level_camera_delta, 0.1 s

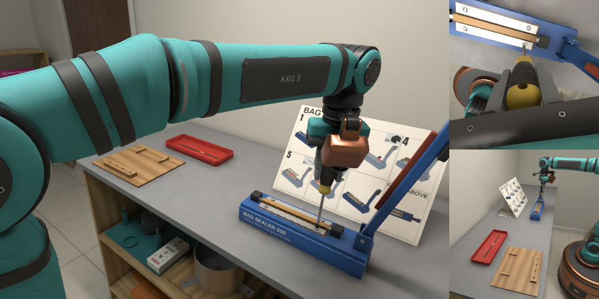R 231 299 524, 0 100 1, 99 0 -17, 33. Base. Camera 518, 1 42 91, 100 -2 0

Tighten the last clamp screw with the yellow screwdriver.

R500501500500563500490 B500500500
